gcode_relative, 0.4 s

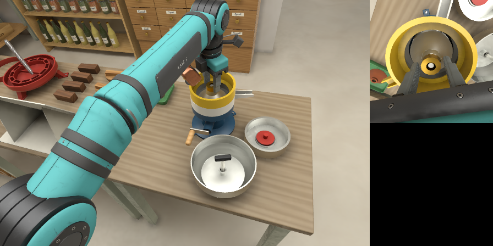R 834 -269 212, 0 0 -100, -76 -65 0, 45. Camera 274 -343 721, 60 20 -78, 18 -98 -12

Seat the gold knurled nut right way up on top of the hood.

G91 G1 X0.2 Y-0.1 Z-0.4 A0.1 B0.1 C0.2 S4.7
